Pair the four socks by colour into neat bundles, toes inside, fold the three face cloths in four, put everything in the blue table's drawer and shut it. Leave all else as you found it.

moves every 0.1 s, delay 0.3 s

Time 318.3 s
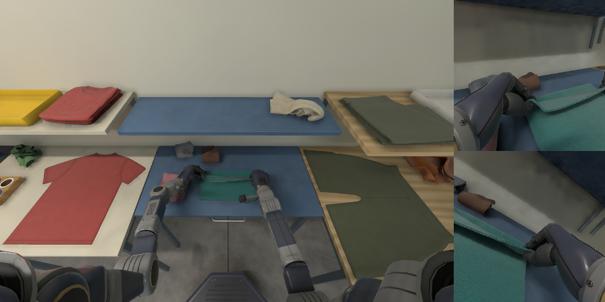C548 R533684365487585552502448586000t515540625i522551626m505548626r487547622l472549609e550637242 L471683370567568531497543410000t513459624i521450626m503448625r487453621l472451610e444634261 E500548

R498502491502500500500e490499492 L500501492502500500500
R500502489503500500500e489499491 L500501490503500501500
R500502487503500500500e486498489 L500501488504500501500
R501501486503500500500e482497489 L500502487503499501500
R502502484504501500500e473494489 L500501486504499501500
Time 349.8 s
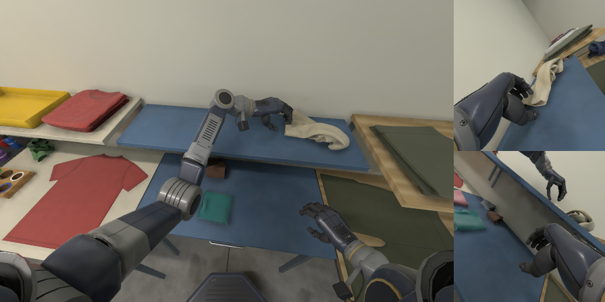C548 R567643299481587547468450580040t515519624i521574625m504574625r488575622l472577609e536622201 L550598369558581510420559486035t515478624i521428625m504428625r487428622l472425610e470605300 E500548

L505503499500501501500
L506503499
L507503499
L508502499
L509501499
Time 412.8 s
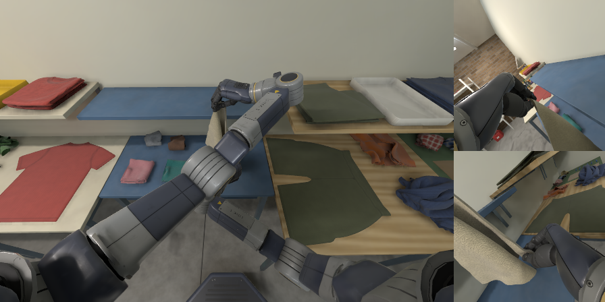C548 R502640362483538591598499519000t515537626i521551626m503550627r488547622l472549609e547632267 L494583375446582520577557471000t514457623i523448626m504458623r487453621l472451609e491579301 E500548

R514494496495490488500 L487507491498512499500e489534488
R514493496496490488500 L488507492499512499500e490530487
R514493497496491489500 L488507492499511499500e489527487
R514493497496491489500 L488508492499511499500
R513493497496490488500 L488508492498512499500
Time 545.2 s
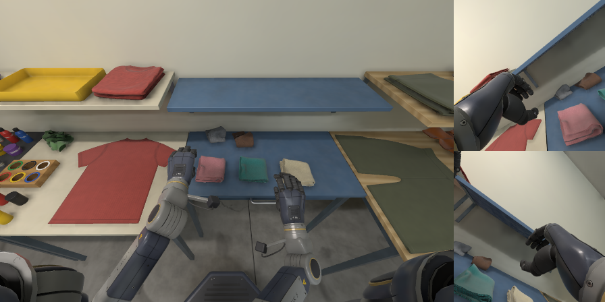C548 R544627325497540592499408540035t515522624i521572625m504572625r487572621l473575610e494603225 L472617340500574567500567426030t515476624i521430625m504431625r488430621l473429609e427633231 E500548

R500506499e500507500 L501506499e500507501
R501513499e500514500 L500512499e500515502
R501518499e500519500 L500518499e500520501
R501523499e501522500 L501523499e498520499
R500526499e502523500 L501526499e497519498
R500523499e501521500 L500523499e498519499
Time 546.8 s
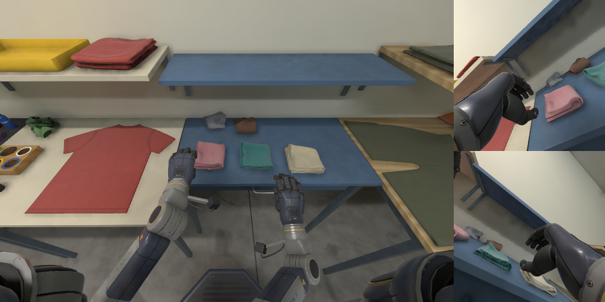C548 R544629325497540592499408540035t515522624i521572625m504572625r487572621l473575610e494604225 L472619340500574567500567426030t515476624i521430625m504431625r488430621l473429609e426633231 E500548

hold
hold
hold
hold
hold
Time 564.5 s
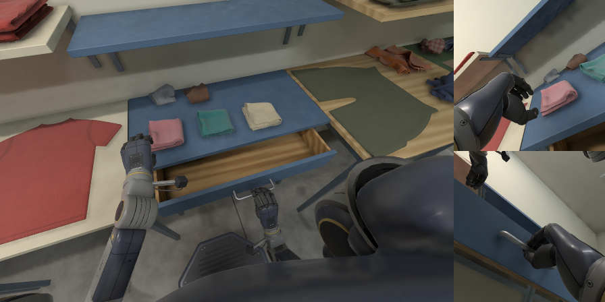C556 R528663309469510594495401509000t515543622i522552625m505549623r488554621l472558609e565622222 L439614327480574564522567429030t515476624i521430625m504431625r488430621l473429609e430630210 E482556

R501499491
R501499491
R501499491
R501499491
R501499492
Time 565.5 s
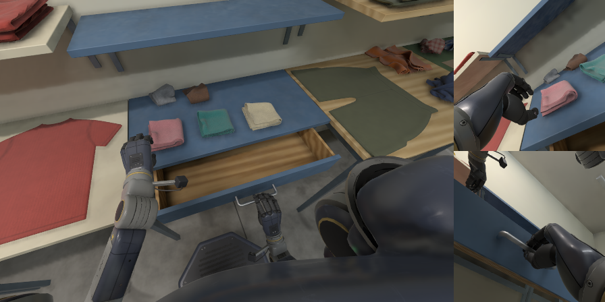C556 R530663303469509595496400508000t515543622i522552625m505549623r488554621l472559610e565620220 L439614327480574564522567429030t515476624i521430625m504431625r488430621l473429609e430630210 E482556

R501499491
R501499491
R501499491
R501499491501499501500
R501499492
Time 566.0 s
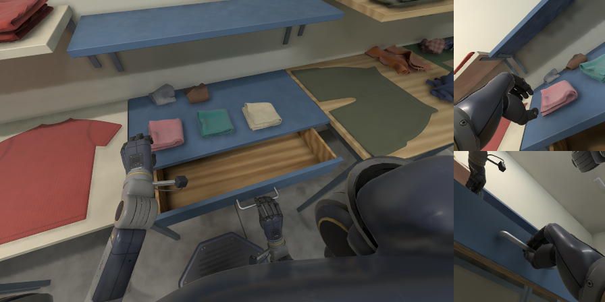C556 R531663300469508595496400507000t515543622i522552625m505549623r488554621l472559610e565620219 L439614327480574564522567429030t515476624i521430625m504431625r488430621l473429609e430630210 E482556

R501499492
R501499491
R501499491501499501500
R501499492
R500499492
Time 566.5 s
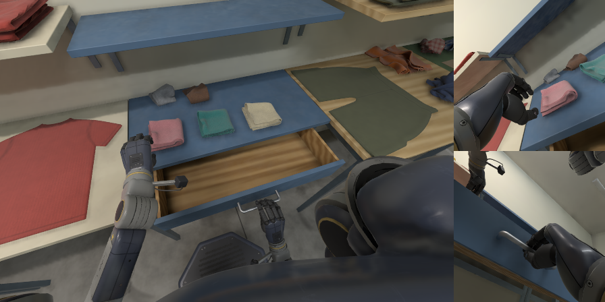C556 R532663297469507595497400506000t515543622i522552625m505549623r488554621l472559610e566619218 L439614327480574564522567429030t515476624i521430625m504431625r488430621l473429609e430630210 E482556

R501499491501499501500
R501499491
R501499492
R500499492501499501500
R501500491
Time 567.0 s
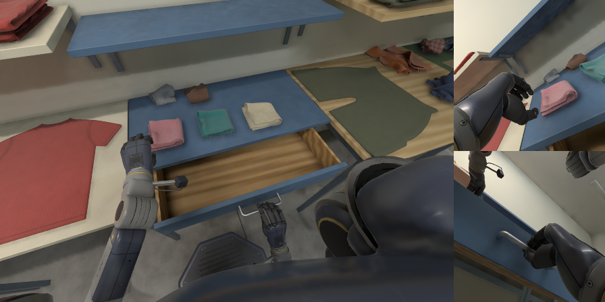C556 R533663294468506595497400505000t515543622i522552625m505549623r488553621l472559610e566619218 L439614327480574564522567429030t515476624i521430625m504431625r488430621l473429609e430630210 E482556

R501500491501499501500
R501499491
R500499492501499501500
R500500492
R501500492
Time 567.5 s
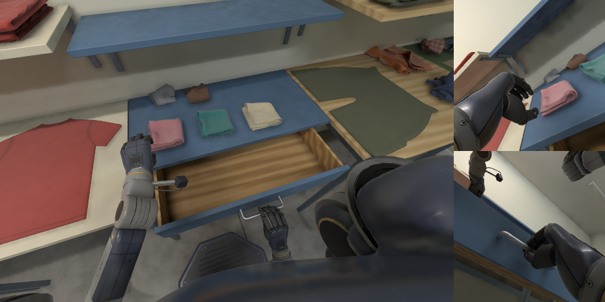C556 R534663291468504595497400503000t515544622i522552625m505549623r488553621l472559610e566619218 L439614327480574564522567429030t515476624i521430625m504431625r488430621l473429609e430630210 E482556

R501499491501499501500
R501500491
R501500491
R501500491
R501500491501499501500
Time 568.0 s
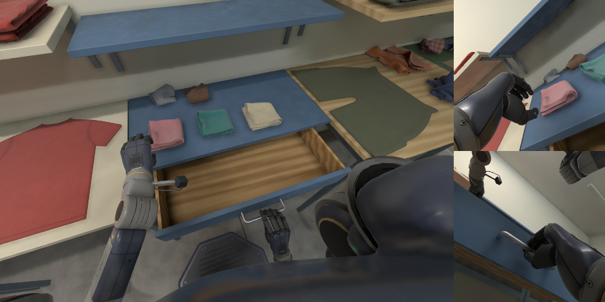C556 R535663288467503594497400502000t515544622i522552625m505549623r488553620l472559610e566619218 L439614327480574564522567429030t515476624i521430625m504431625r488430621l473429609e430630210 E482556

R500500492
R500500492
R501499491
R501500491
R500501493
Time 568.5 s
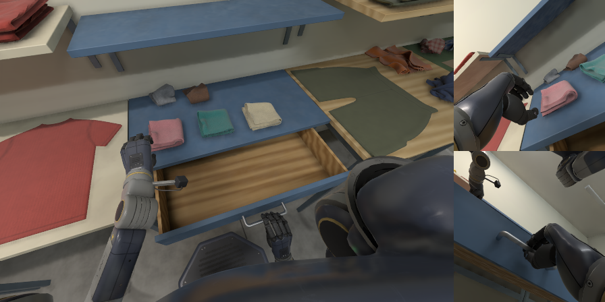C556 R536663285467501594498400501000t515544622i522552625m505549623r488553620l472559610e566618218 L439614327480574564522567429030t515476624i521430625m504431625r488430621l473429609e430630210 E482556

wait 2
R500500499500500500500
hold
R500500499
hold
R500500500500500500500
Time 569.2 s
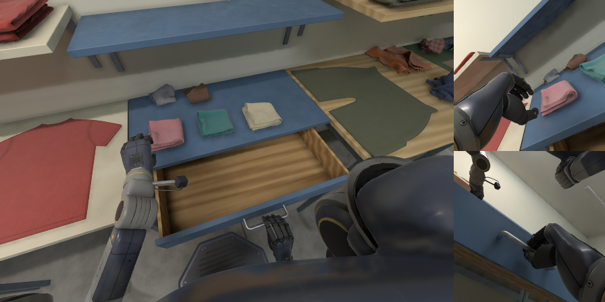C556 R537663283467501594497400501000t515544622i522552625m505549623r488553620l472559610e566618217 L439614327480574564522567429030t515476624i521430625m504431625r488430621l473429609e430630211 E482556

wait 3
R500500499t504529484i498483492
R499499498t501514493i499492497m500498499r500499500l501498500
R499499497499500500500t500498499i501501500m500501500r500501500l500501500
R499499497498500498500t500497499i502503500m500502500r500502500l500502500
R499498497496500496500t500496499i501504500m500504500r500503500l501502500
R500498497494501496500t499496500i501504500m500505500r500504500l500504500
R500498499493502498500t500490501i501509500m500511501r500509501l501507500
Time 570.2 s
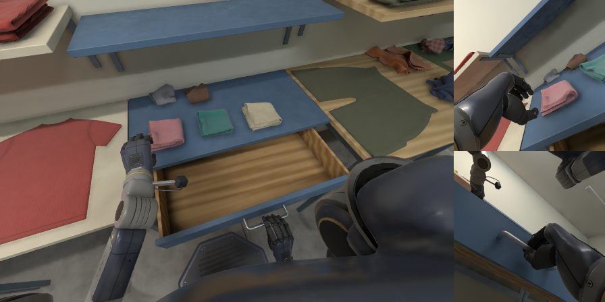C556 R537663283467502594497400501000t515543622i521553625m504549623r488553620l471559610e566618216 L439614327480574564522567429030t515476624i521430625m504431625r488430621l473429609e430630210 E482556

R500498500492502500500t500480503i500516501m500515502r500516501l500510500
R500498500491501501500t500484502i499514501m500516502l501509500
R501499499493501501500l500508499
R500499499496501502500r500503500
Rt501500500
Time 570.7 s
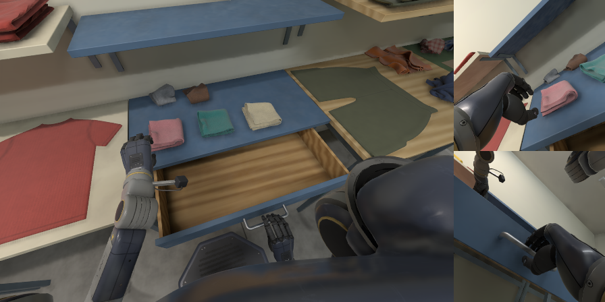C556 R536662282470516594492401515023t515527623i523567625m504564624r488566621l472569610e568611210 L439614327480574564522567429030t515476624i521430625m504431625r488430621l473429609e430630211 E482556

R500500500
hold
hold
Ri499500499m500501500
hold
R500501501t500500501
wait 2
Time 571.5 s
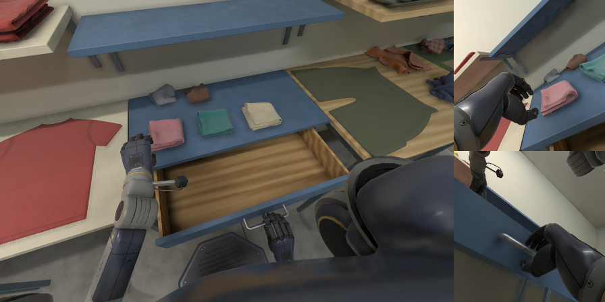C556 R536662282470521593495402520035t515522624i522572626m504571625r488572621l472575609e569609207 L439614327480574564522567429030t515476624i521430625m504431625r488430621l473429609e430630211 E482556

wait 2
R502498494497500499500
R504495489494500497500
R505494487493500497500
R505494488493500498500
R504495488493500497500
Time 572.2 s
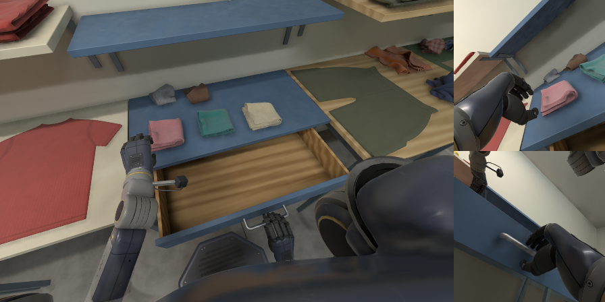C556 R537663282470523593494403522035t515522625i521572625m504572625r488572621l472575609e569607207 L439614327480574564522567429030t515476624i521430625m504431625r488430621l473429609e430630211 E482556

R504495489494500497500
hold
R501499498499500500500
hold
hold
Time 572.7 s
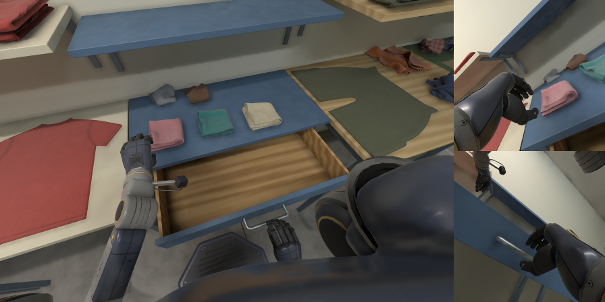C556 R539660275472537589489407535035t515522625i521572625m504572625r488572621l472575609e572596200 L439614327480574564522567429030t515476624i521430625m504431625r488430621l473429609e430630211 E482556

R500499500 L500499500
R500495500e500495500 L500495500e501496501
R500488500e500488500 L500488500e501488501
R500481500e501481500 L500480500e501482501
R500475500e501476498 L500475500e503481503
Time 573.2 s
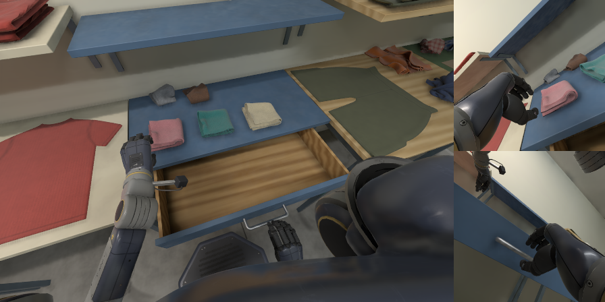C556 R539660274472538588489407536035t515522625i521572625m504572625r488572621l472575609e572595199 L439614327479574564522567429030t515476624i521430625m504431625r488430621l473429609e430631211 E482556

R500476500e501477498 L500476500e503481502
R500480500e500480500 L500480499e501480501
R500480500e500481500 L500481499e500480500
R500480500e500481500 L500481500e500481501
R500483500e499483501 L500483500e499481500
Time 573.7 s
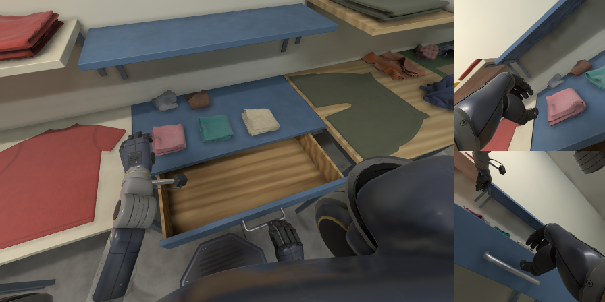C556 R539658274472538588488407536035t515522625i521572625m504572625r488572621l472575609e573595198 L439612327480574564522567429030t515476624i521430625m504431625r488430621l473429609e431632212 E482556

R500490500e498488503 L500489500e496480497
Re499496503 Le496488497
hold
hold
hold
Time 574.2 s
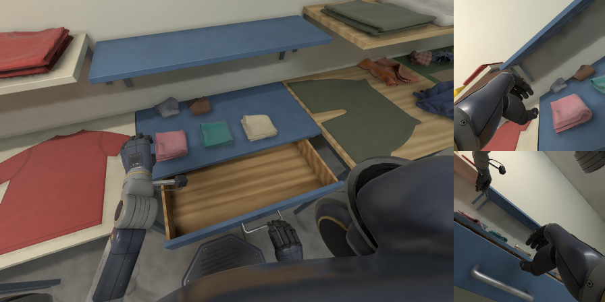C556 R539660275472537588489407536035t515522625i521572625m504572625r488572621l472575609e572596199 L439614327479574564522567429030t515476624i521430625m504431625r488430621l473429609e431631211 E482556

hold
L500502503498500499500t500508500i500492500m500492500r500492500l500492500
L500506506497500499500
L500511511495500498500
L500515516493500498500
L501520520491500497500
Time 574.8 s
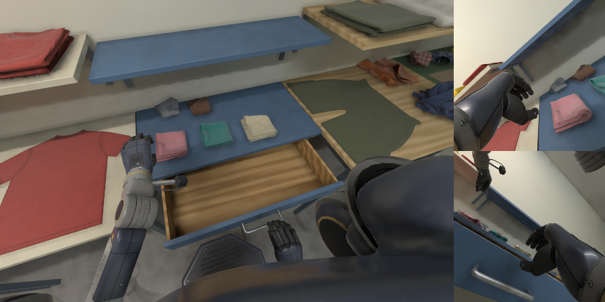C556 R539660275472538588489407536035t515522625i521572625m504572625r488572621l472575609e573596199 L440615328480575563523566429033t515477624i521429625m504429625r488429622l473427609e431631212 E482556

L500523521490500497500
L500525520490500497500
L500526518490500496500
L500526516489500496500
L500527514489500497500
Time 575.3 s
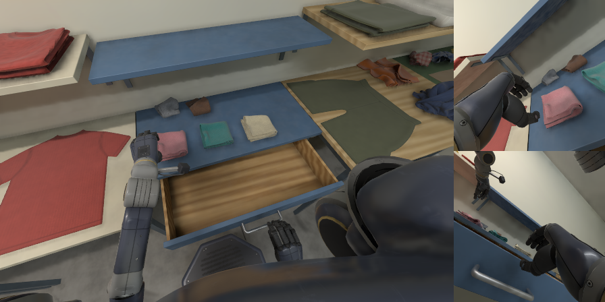C556 R539660274472538588489407536035t515522625i521572625m504572625r488572621l472575609e572596199 L440624336484584552525554420046t515484624i521422625m504423625r488422622l473421609e445634221 E482556

L500527513489500497500
L500527511490500497500
L500526508491500497500
L500523506492500497500e513495515
L500516504494500498500e510496511
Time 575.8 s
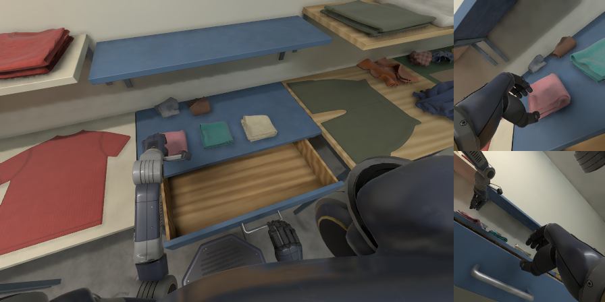C556 R539660274472538588489407536035t515522625i521572625m504572625r488572621l472575609e572596199 L440640345490594533528534410046t515484624i521422625m504423625r488422622l473421609e459633234 E482556

L500509502496500499500
L499504500
hold
hold
hold
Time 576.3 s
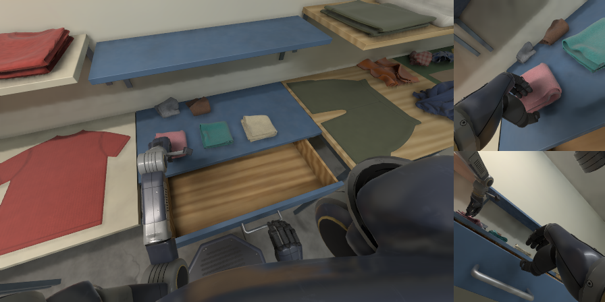C556 R539660274472538588489407536035t515522625i521572625m504572625r488572621l472575609e572596199 L440651348494598519529520407046t515484624i521422625m504423625r488422622l473421609e464631241 E482556

hold
hold
hold
L499500500
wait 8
L500500499
hold
L500500500
hold
hold
L500500499
hold
hold
hold
hold
L499501500
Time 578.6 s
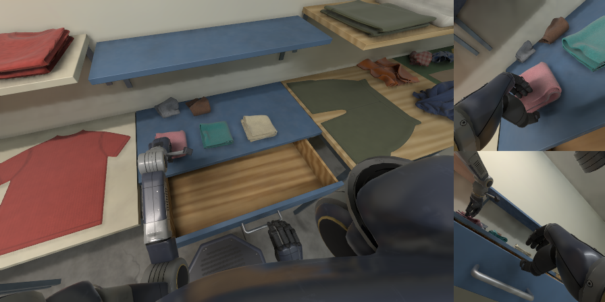C556 R539660274472538588489407536035t515522625i521572625m504572625r488572621l472575609e572596199 L440652348494598519529520407046t515484624i521422625m504423625r488422622l473421609e464631241 E482556

hold
L500501499
L500501499
L500501499
hold
L500501500
hold
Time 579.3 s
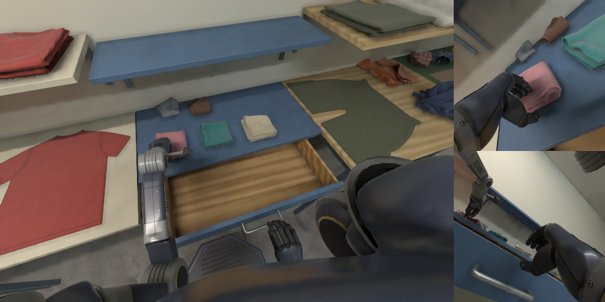C556 R539660274472538588489407536035t515522625i521572625m504572625r488572621l472575609e572596199 L440652348494598519529520407046t515484624i521422625m504423625r488422622l473421609e464631240 E482556

hold
L500501499
hold
L500501498
L501501494
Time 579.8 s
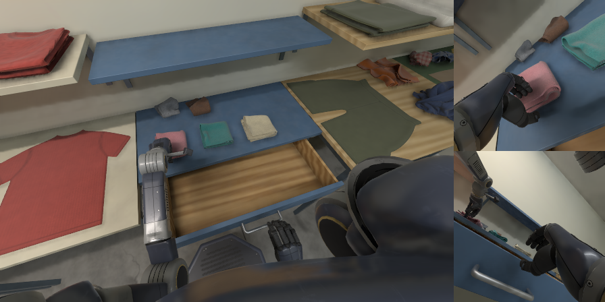C556 R539660274472538588489407536035t515522625i521572625m504572625r488572621l472575609e572596199 L440653348494598519529520407046t515484624i521422625m504423625r488422622l473421609e464631240 E482556

L502501492
L503501491
L503501491
L502501492i499501501
L502501492
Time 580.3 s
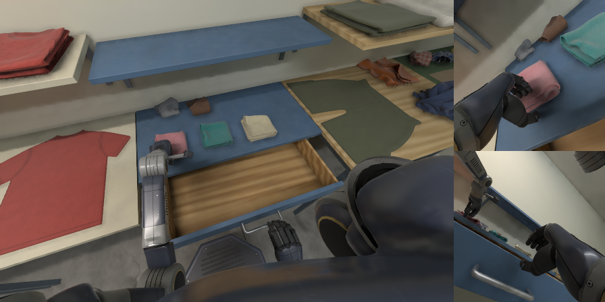C556 R539660274472538588489407536035t515522625i521572625m504572625r488572621l472575609e572596199 L441654345494598520529520407047t515484624i521422625m504422625r488422622l473421609e462632238 E482556

L503502491
L502502493m500501500
hold
hold
L500501499
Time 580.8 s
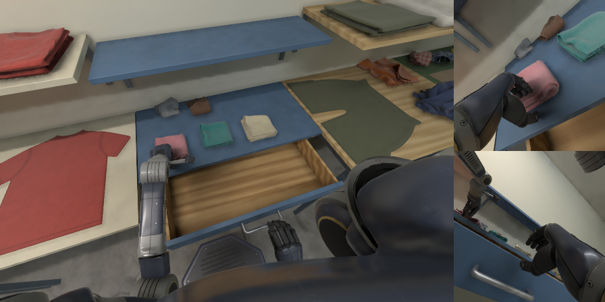C556 R539660274472538588489407536035t515522625i521572625m504572625r488572621l472575609e572596199 L442654341494598520529521407047t515484624i521422626m504422625r488422622l473421609e458633233 E482556

Li500502499
L500500498
L501500497m500502500
L502501494i501502500
L503501490
L503500487
L504501485i500501500
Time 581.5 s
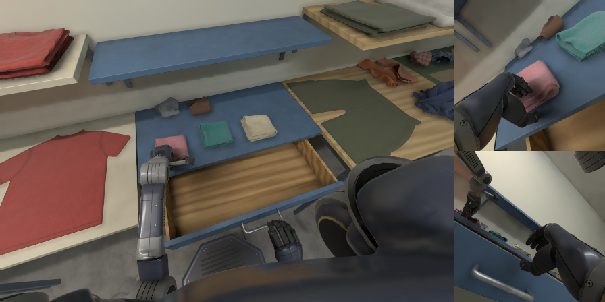C556 R539660274472538588489407536035t515522625i521572625m504572625r488572621l472575609e572596199 L443654340494598520529520407046t515484624i521423625m504422625r488422622l473421609e457634231 E482556

L504501486500499500500
L504501488
L503502489503500501500
L503504489507500502500
L502505490511500503500
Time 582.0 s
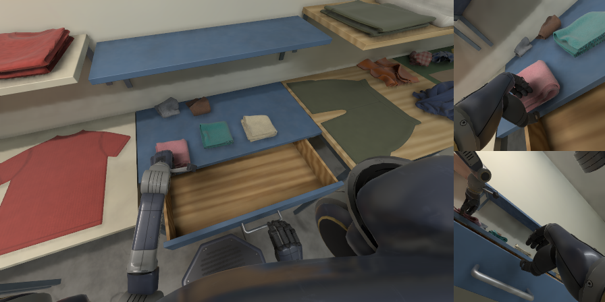C556 R539660275472538588489407536035t515522625i521572625m504572625r488572621l472575609e572596199 L445654334494598520530521407046t515484624i521423625m504423625r488422621l473421609e450634225 E482556

L502505491514500504500
L503506491514500505500
L503506491514500504500i499500500m501501499
L503505492513500504500e478491489
L503505492512501504500
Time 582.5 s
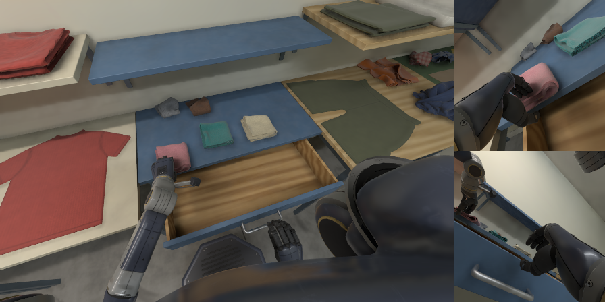C556 R539660275472538588489407536035t515522625i521572625m504572625r488572621l472575609e572596199 L446656329489593535529537412046t515484624i521423625m504423625r488422621l473421609e433632214 E482556

L503505493511501503500m500501500
L503505494510500503500i500501500
L502504496508500502500
L502502498506500501500
L502501499503500501500m499502500
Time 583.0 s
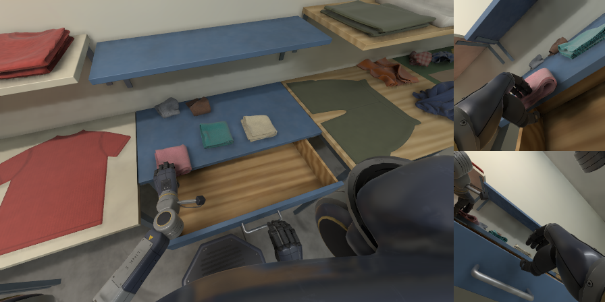C556 R539660275472538588489407536035t515522625i521572625m504572625r488572621l472575609e573596199 L447658325482581556525559423047t515484624i520422625m505422625r488422621l473421609e422627208 E482556

Li501502499
L500501500
Li501502500
hold
L500498501t500495500i500505500m500505500r500505500l500506500
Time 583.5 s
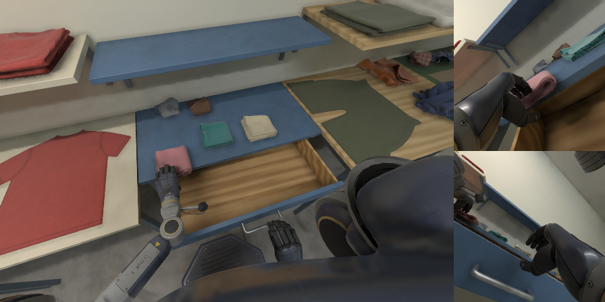C556 R539660275472538588489407536035t515522625i521572625m504572625r488572621l472575609e572596199 L448658324480574564523567429046t515484624i521422625m504423625r488422621l473421609e421627208 E482556

L499493503500501500500
L498491506i500505500m500505500r500505500l500506500
L498493507t500497500i500504500m500505500r500505500l500506500
L498495506t500497500i500504500m500505500r500505500l500506500
L498497505t500497500i500504500m500505500r500505500l500505500
L499498504t500497500i500504500m500505500r500505500l500505500
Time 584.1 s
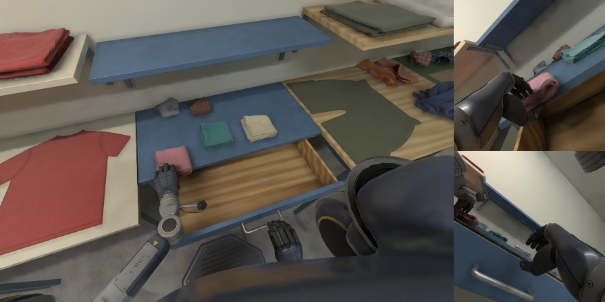C556 R539660275472538588489407536035t515522625i521572625m504572625r488572621l472575609e572596199 L447656326480575564522567429037t515479624i521427625m504427625r488426622l473427609e421627208 E482556

L499499503t500496500i500504500m500505500r500505500l500504500
L499499503i500504500m500505500r500505500l500505500
L499498503t500496500i500504500m500505500r500505500l500504500
Lt500496500i500504500m500505500r500505500l500504500
L500499502t500496500i500504500m500505500r500505500l500504500
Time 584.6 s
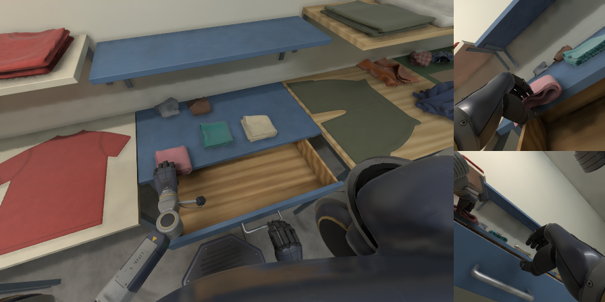C556 R539660275472538588489407536035t515522625i521572625m504572625r488572621l472575609e572596199 L446655328480575564523567429027t515476624i521433625m504435625r488434622l472435609e423628209 E482556

L500499502t499495500i500504500m500505500r500505500l500504500
Lt499495500i500504500m500506500r500505500l500504500
Lt500495500i500505500m500506500r500505500l500504500
Lt500494500i500505500m500507499r500505500l500504500
Lt500493500i500506500m501508499r500505500l500505500
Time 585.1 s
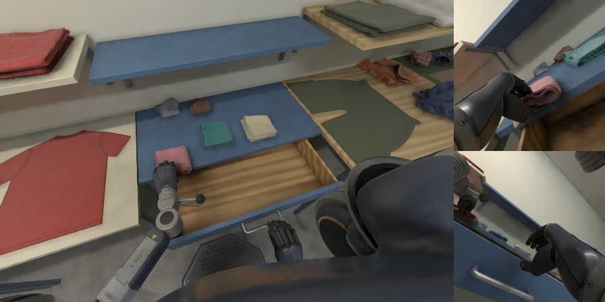C556 R539660275472538588489407536035t515522625i521572625m504572625r488572621l472575609e572596199 L446654330480574564523567429016t515471624i521439625m504442626r488442622l472441609e424628209 E482556

Lt500497499i500507499m501508498r500505500l500505500
Li499508499m501503498r500506500l501505500
Li499508499
Li499508498r500503499
Lt500488497m500504498
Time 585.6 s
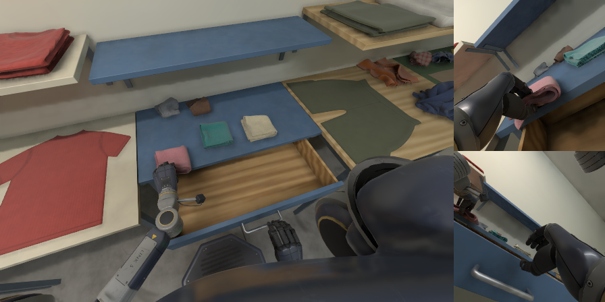C556 R539660275472538588489407536035t515522625i521572625m504572625r488572621l472575609e572596199 L446654330480574564522567429010t515470626i522443626m504446627r488449622l472448609e424628209 E482556

Lt502473491i499513494m500508496
Lt504460483i498520490m501512494
Lt505458479i498523488m501513493
Lt505460480i497523489
L500501500
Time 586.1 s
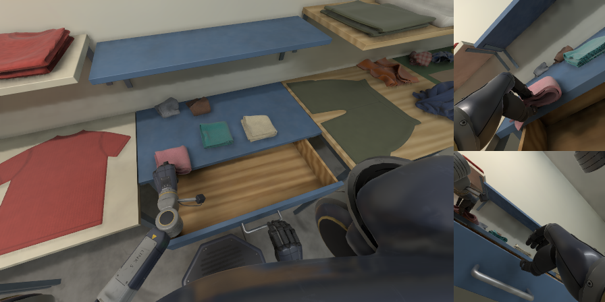C556 R539660275472538588489407536035t515522625i521572625m504572625r488572621l472575609e572596199 L446654330480574564522567429008t515470625i521447626m504447626r487452622l473451609e424628209 E482556

Lt506461480m502514493
L500500500t505460480i497525488
L501497499
L503491497500501501500m504514494
L506482494501503501500i497526488
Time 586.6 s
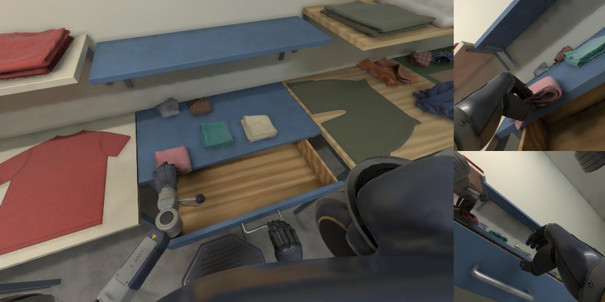C556 R539660275472538588489407536035t515522625i521572625m504572625r488572621l472575609e572596199 L446654330480574564522567429005t515466624i522446626m502447626r487451622l473451609e424628209 E482556

L509476492501505500500t505460480
L512477490501507500500m504514493
L516482489501508500500t505458479m504514493e485493496
L519489490500510500500
L521494491500513500500i497526487
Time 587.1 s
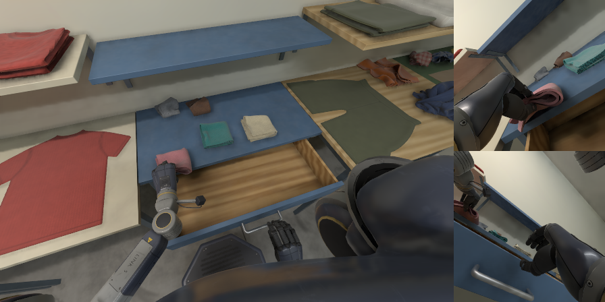C556 R539660275472538588489407536035t515522625i521572625m504572625r488572621l472575609e572596199 L449647327482574565519568429004t515467624i521447626m501449626r487452622l473451609e422627207 E482556

L525495491500515500500m504515492
L528496491500516500500
L530498492500518500500t505458478
L530498494500518499500e487496507
L530498496500518499500
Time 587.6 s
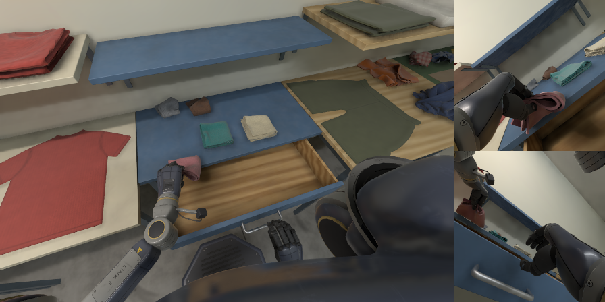C556 R539660275472538588489407536035t515522625i521572625m504572625r488572621l472575609e573596199 L459641322495573568505568427004t516466625i521447626m501449627r487453622l473451609e414623205 E482556

L531499498500518500500
L530500500500517500500
L530500502500516500500e499503518
L531501503499515500500e500504522
L530502503499514500500e498503526
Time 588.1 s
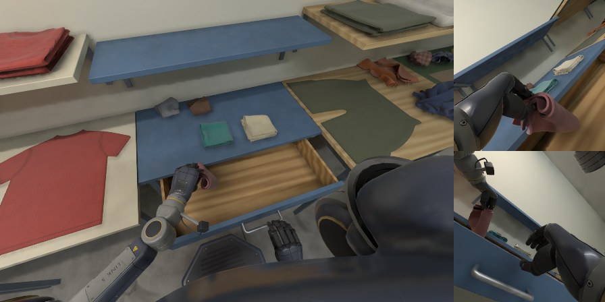C556 R539660275472538588489407536035t515522625i521572625m504572625r488572621l472575609e573595199 L478639319520573565478568430003t517466625i521447626m503449627r487453622l473451609e409621210 E482556

L523502503500511500500e498502522
L516501502500508500500e503503512
L513501501499507500500e509506504
L513502501499506500500e514508500
L513502502500506501500e516509500
